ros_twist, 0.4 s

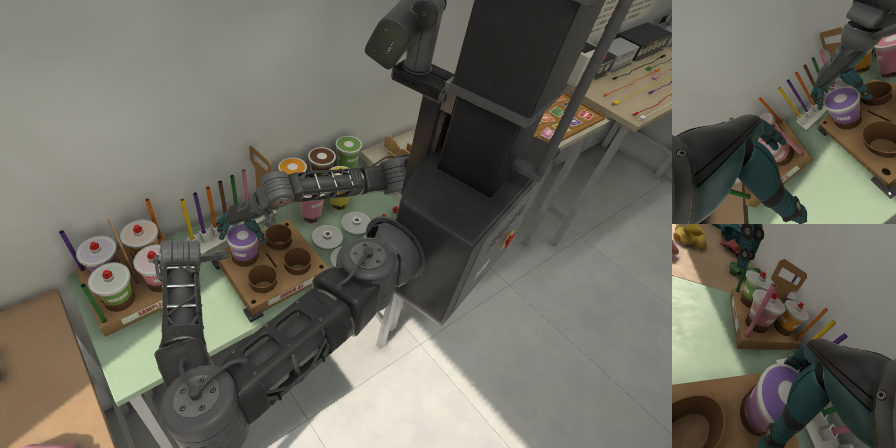R 513 153 133, 1 -1 -100, 84 55 0, 96, tips 15 -12 123, 21 106 124, 4 107 125, -12 107 122. L 451 364 223, 0 0 -100, -94 34 0, 89, tips 14 5 124, 24 -98 126, 6 -99 125, -10 -40 66. Base. Camera -206 661 1151, 41 -53 -74, -75 -66 6

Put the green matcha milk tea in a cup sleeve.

right_twist: {linear: {x: -0.003, y: -0.026, z: 0.063}, angular: {x: 0.00, y: 0.00, z: 0.03}}
right_gripper: {position: 0.096}
right_thumb: {thumb_x: 0.000, thumb_y: 0.000, thumb_z: 0.000}
right_index: {index_x: 0.000, index_y: 0.000, index_z: 0.000}
right_middle: {middle_x: 0.000, middle_y: 0.000, middle_z: 0.000}
right_ring: {ring_x: 0.000, ring_y: 0.000, ring_z: 0.000}
left_twist: {linear: {x: 0.000, y: 0.000, z: 0.000}, angular: {x: 0.00, y: 0.00, z: 0.00}}
left_gripper: {position: 0.089}
left_thumb: {thumb_x: 0.000, thumb_y: 0.000, thumb_z: 0.000}
left_index: {index_x: 0.000, index_y: 0.000, index_z: 0.000}
left_middle: {middle_x: 0.000, middle_y: 0.000, middle_z: 0.000}
left_ring: {ring_x: 0.000, ring_y: 0.000, ring_z: 0.000}
cmd_vel: {linear: {x: 0.000, y: 0.000}, angular: {z: 0.000}}
